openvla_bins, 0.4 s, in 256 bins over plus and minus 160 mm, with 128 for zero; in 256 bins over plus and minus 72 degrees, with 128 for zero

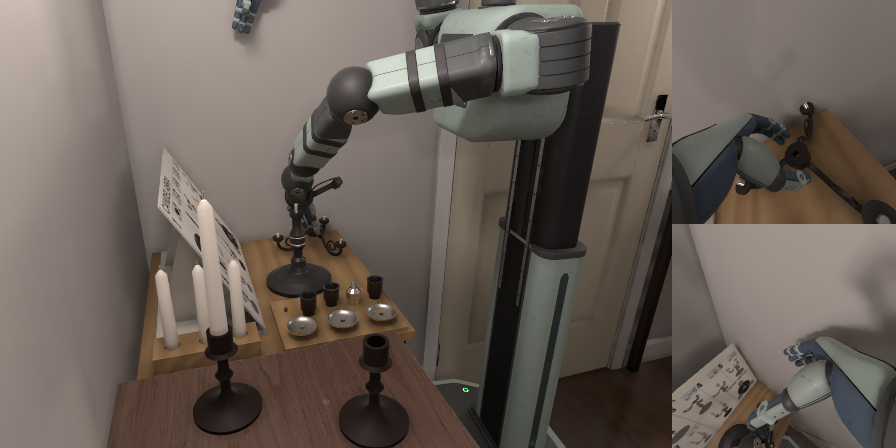R -196 -427 984, -25 97 -2, -36 -7 93, 81, tips 13 -10 103, 18 89 104, 3 90 105, -11 90 102. L -60 8 1190, 31 81 49, 43 34 -83, 50, tips 13 -8 104, 20 -70 106, 5 -71 105, -8 -34 56. Base. Camera 515, -1 -93 -38

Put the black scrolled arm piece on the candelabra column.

128 128 128 128 128 128 255 128 128 128 128 128 128 128 128 128 128 128 128 130 134 131 128 128 128 130 128 123 128 128 131 128 128 132 128 128 128 128 128 128 128
